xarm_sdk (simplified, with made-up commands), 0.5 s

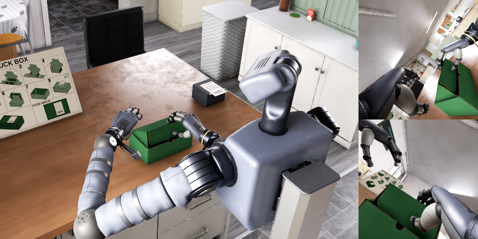R 573 -22 1066, 81 31 -50, 48 15 87, 37, tips 16 22 124, 21 74 125, 4 74 125, -13 70 122, -28 71 109. L 566 160 1133, 58 -44 -68, -27 69 -68, 66, tips 15 -6 124, 21 -87 126, 4 -87 125, -12 -87 121, -28 -90 109. Base. Camera -650 804 2129, 67 -47 -57, -54 -84 6
right.set_servo_cartesian([572.5, -22.3, 1065.7, 119.9, -1.4, 110.2])
right.set_gripper_position(328)
right.move_thumb(15.5, 21.9, 123.8)
right.move_index(21.2, 74.2, 125.3)
right.move_middle(4.1, 73.7, 125.2)
right.move_ring(-12.5, 69.7, 122.0)
right.move_little(-27.9, 71.0, 109.1)
left.set_servo_cartesian([566.2, 159.8, 1132.8, -135.3, 16.3, -143.3])
left.set_gripper_position(586)
left.move_thumb(15.2, -6.2, 124.0)
left.move_index(20.6, -87.4, 125.5)
left.move_middle(3.7, -87.3, 124.9)
left.move_ring(-12.2, -87.5, 121.3)
left.move_little(-27.8, -89.7, 109.0)
base.move(0.0, 0.0, 0.0)

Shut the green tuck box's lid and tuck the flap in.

right.set_servo_cartesian([570.3, -22.4, 1059.3, 117.6, -1.3, 110.9])
right.set_gripper_position(324)
right.move_thumb(15.5, 21.6, 123.8)
right.move_index(21.1, 72.2, 125.5)
right.move_middle(4.1, 73.8, 125.2)
right.move_ring(-12.5, 68.8, 121.8)
right.move_little(-27.8, 71.3, 109.0)
left.set_servo_cartesian([555.4, 183.4, 1139.2, -135.3, 16.2, -143.4])
left.set_gripper_position(589)
left.move_thumb(15.2, -6.0, 124.0)
left.move_index(20.5, -87.6, 125.5)
left.move_middle(3.8, -87.5, 124.9)
left.move_ring(-12.2, -87.7, 121.3)
left.move_little(-27.7, -89.6, 109.0)
base.move(-0.1, 0.0, 0.0)
